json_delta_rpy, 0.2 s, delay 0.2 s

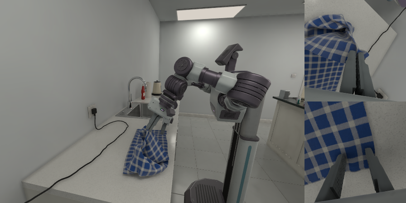R 484 144 916, 26 3 -96, 8 -100 0, 40. L 498 521 1115, 48 22 -85, 83 19 52, 3. Camera 367 1038 1387, 20 -94 -26, -98 -21 1

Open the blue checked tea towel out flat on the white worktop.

{"right": {"position": {"x": 0.4, "y": -0.3, "z": -2.8}, "rotation": {"roll": -0.1, "pitch": -0.1, "yaw": -0.1}, "grip": 0.29}, "left": {"position": {"x": -0.3, "y": -0.1, "z": 0.2}, "grip": 0.05}}
